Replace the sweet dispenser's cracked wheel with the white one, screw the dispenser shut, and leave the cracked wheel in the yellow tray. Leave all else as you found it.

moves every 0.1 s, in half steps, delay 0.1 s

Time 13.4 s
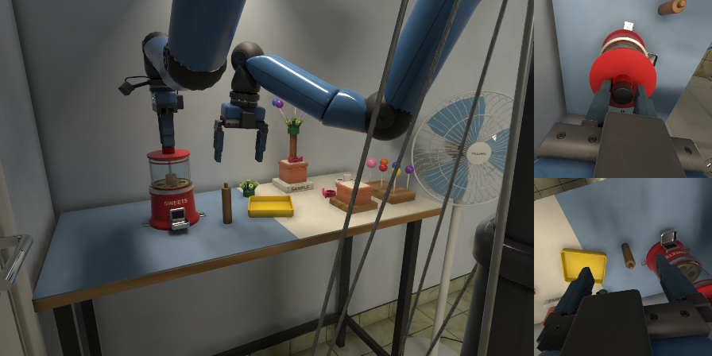C517 R482547449487599506408490462094e557517414 L434540466500600500532500405036e470492395

L500500500500604500500
L502500501500598500484
L502500501500568500500
L501498498500534500500
L501498498500512500500
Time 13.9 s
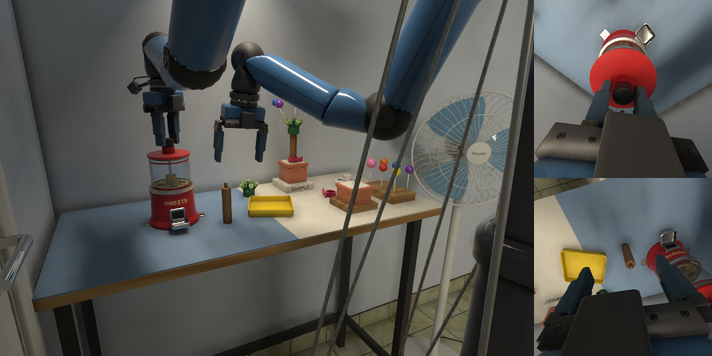C517 R482547449487599506408490462094e557517414 L435540466500600500447500415036e470492395

L500500500
hold
hold
hold
hold
L500500500500456500500
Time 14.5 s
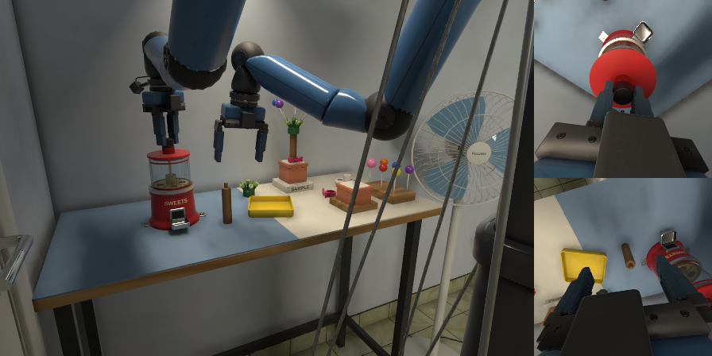C517 R482547449487599506408490462094e557517414 L435540466500600500442500418029e470492395

L500500500500410500500
L500500500500398500500
L500500500500396500500
L500500500500396500500
L500500500500396500500
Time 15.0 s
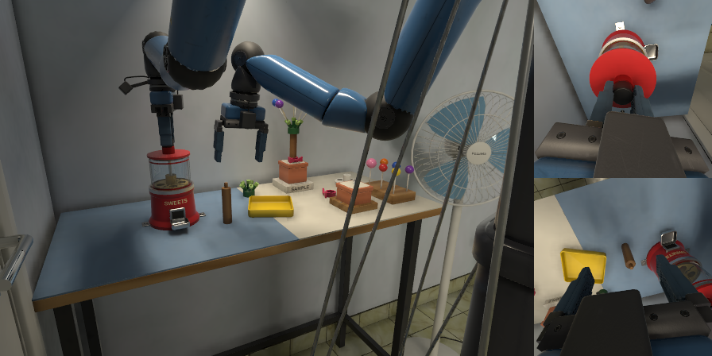C517 R482547449487599506408490462094e557517414 L435540466500600500522500402029e470492395

L500500500500394500500
L500500500500394500500
L500500500500396500500
L500500500500396500500
L500500500500396500500
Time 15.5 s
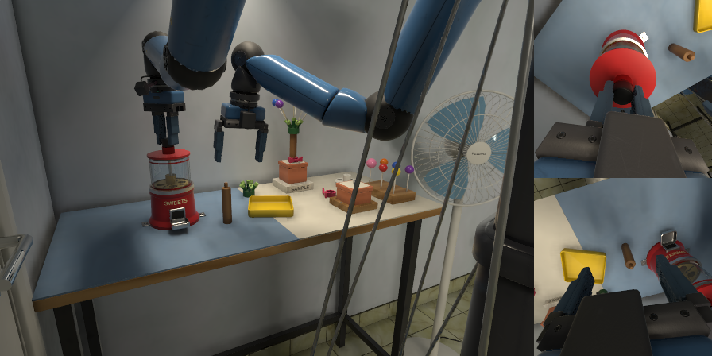C517 R482547449487599506408490462094e557517414 L435540466500600500594500467029e470492395

L500500500500396500500
L500500500500396500500
L500500500500396500500
L500500500500396500500
L500500500500396500500
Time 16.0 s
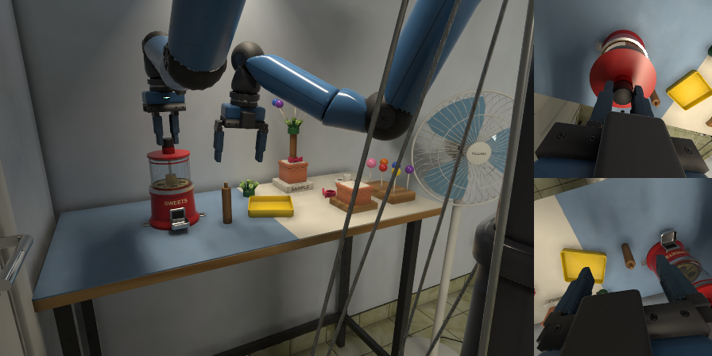C517 R482547449487599506408490462094e557517414 L435540466500600500579500562029e470492395

L500500500500394500500
L500500500500396500500
L500500500500396500500
L500500500500396500500
L500500500500394500500
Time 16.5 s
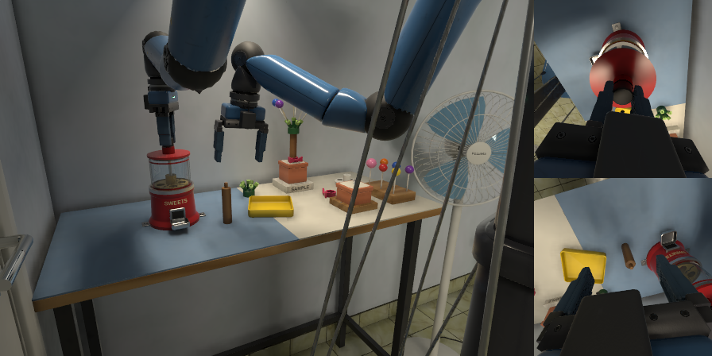C517 R482547449487599506408490462094e557517414 L435540466500600500490500599029e470492395

L500500500500396500500
L500500500500396500500
L500500500500396500500
L500500500500396500500
L500500500500400500510
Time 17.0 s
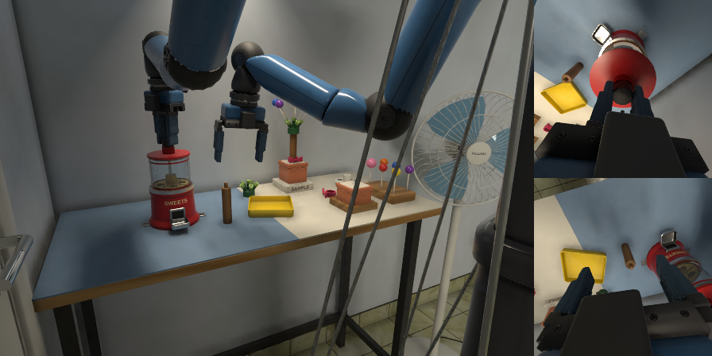C517 R482547449487599506408490462094e557517414 L435540466500600500411500545029e470492395

L500500500500432500507
hold
L500500500500532500500
L500500500500580500500
L500498500500600500500
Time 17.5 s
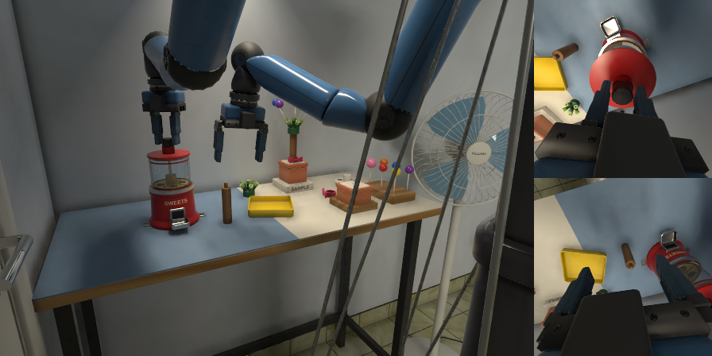C517 R482547449487599506408490462094e557517414 L434540466500600500403500526036e470492395

L500498500500604500500
L501498498500606500500
L501500498500606500500
L500500500500604500500
L500500500500604500500
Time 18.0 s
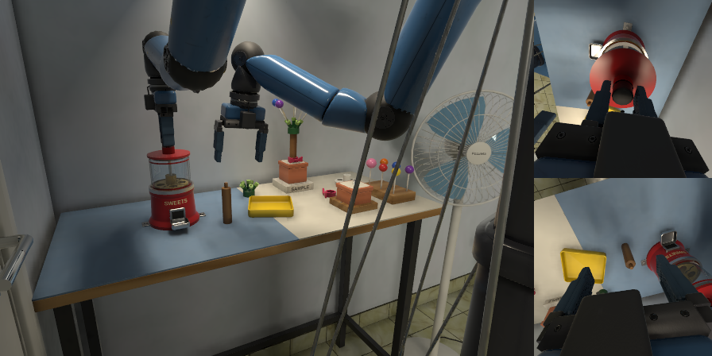C517 R482547449487599506408490462094e557517414 L434540466500600500470500596036e470492395

L500500500500604500500
L500500500500602500500
L500498500498604499500
L501498498498604499500
L501500498500604500500
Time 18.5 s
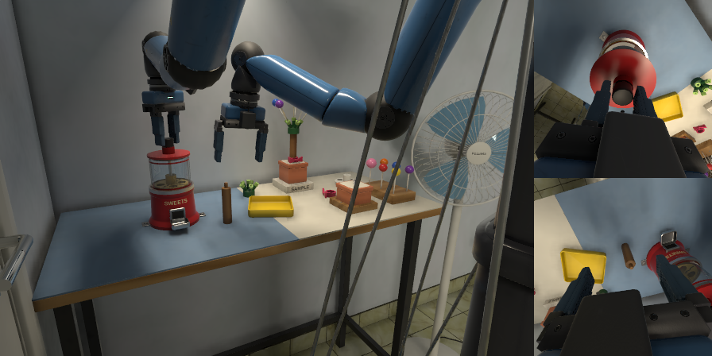C517 R482547449487599506408490462094e557517414 L434540466500600500565500576036e470492395

L500500500500604500500
L500498500500604500500
L500498500500604500500
L500500500500604500500
L500500500500604500500
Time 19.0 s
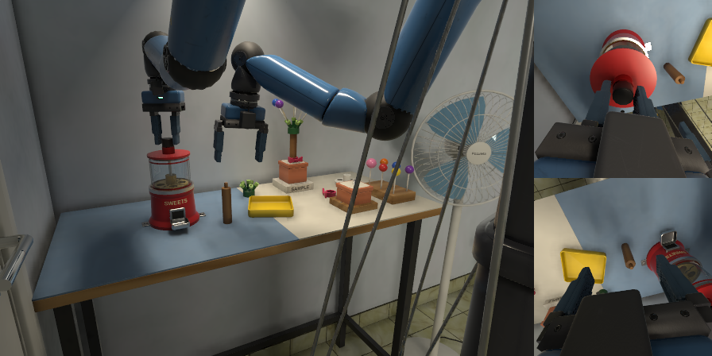C517 R482547449487599506408490462094e557517414 L434540466500600500599500486036e470492395

L502500501500604500500
L503498499500606500500
L501498498500604500500
L500500500500604500500
L500500500500604500500
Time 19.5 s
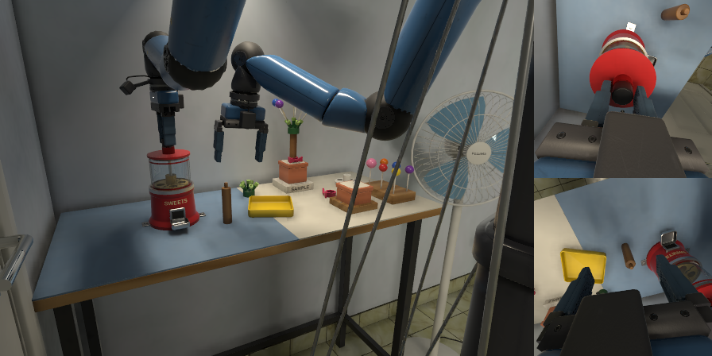C517 R482547449487599506408490462094e557517414 L435540466500600500541500409036e470492395

L500498500500604500500
L500500500500604500500
L500500500500598500484
L500498500500568500500
L500498500500534500500
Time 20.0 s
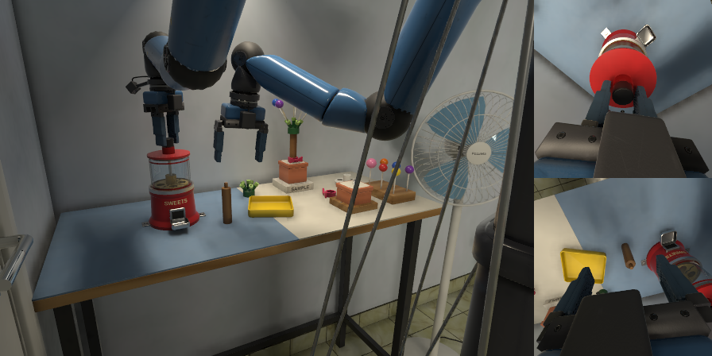C517 R482547449487599506408490462094e557517414 L434540466500600500450500413036e470492395

L501500498500512500500
hold
hold
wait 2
L501500498500456500500
L500500500500410500500
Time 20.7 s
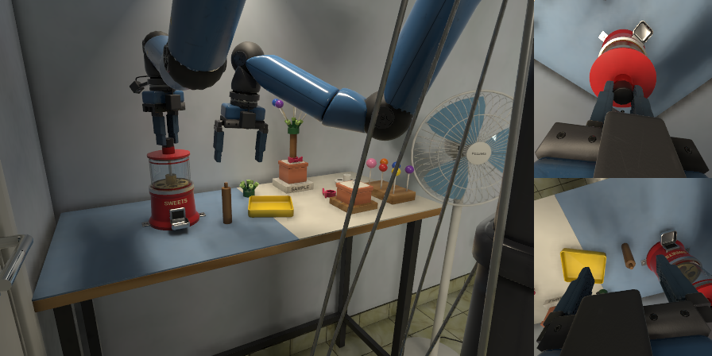C517 R482547449487599506408490462094e557517414 L434540466500600500442500418029e470492395

L500500500500396500500
L500500500500396500500
L500500500502396501500
L500500500502396501500
L500500500500396500500
